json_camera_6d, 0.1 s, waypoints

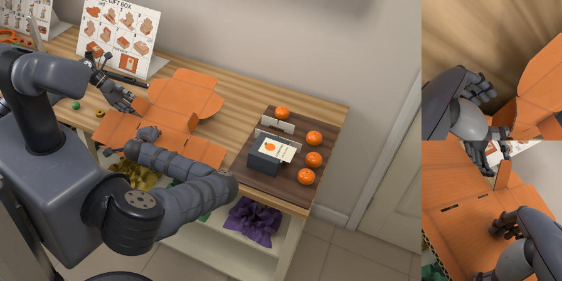R -222 24 1389, 16 44 88, -7 -89 45, 66, tips 16 5 125, 21 85 126, 4 87 125, -12 90 122, -28 92 108. L -296 -153 1486, 84 44 -31, -9 -45 -89, 46, tips 16 -14 125, 21 -75 125, 4 -75 125, -12 -76 122, -28 -77 109. Base. Camera 1815, 2 -71 -70
{"right": {"position": [-0.222, 0.024, 1.389], "rotation": [-0.985, 0.133, 0.107, -0.071, -0.889, 0.453], "gripper": 0.066, "thumb": [0.016, 0.005, 0.125], "index": [0.021, 0.085, 0.126], "middle": [0.004, 0.087, 0.125], "ring": [-0.012, 0.090, 0.122], "little": [-0.028, 0.092, 0.108]}, "left": {"position": [-0.296, -0.153, 1.486], "rotation": [0.531, -0.776, 0.341, -0.086, -0.450, -0.889], "gripper": 0.046, "thumb": [0.016, -0.014, 0.125], "index": [0.021, -0.075, 0.125], "middle": [0.004, -0.075, 0.125], "ring": [-0.012, -0.076, 0.122], "little": [-0.028, -0.077, 0.109]}, "base": [0.000, 0.000, 0.000]}

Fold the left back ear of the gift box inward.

{"right": {"position": [-0.215, 0.029, 1.398], "rotation": [-0.985, 0.132, 0.111, -0.068, -0.889, 0.453], "gripper": 0.060, "thumb": [0.015, 0.009, 0.125], "index": [0.021, 0.087, 0.125], "middle": [0.004, 0.088, 0.125], "ring": [-0.012, 0.090, 0.122], "little": [-0.028, 0.092, 0.108]}, "left": {"position": [-0.268, -0.141, 1.480], "rotation": [0.535, -0.771, 0.344, -0.098, -0.461, -0.882], "gripper": 0.042, "thumb": [0.015, -0.018, 0.124], "index": [0.021, -0.075, 0.125], "middle": [0.004, -0.074, 0.125], "ring": [-0.012, -0.076, 0.122], "little": [-0.028, -0.077, 0.109]}, "base": [0.000, 0.000, -0.001]}
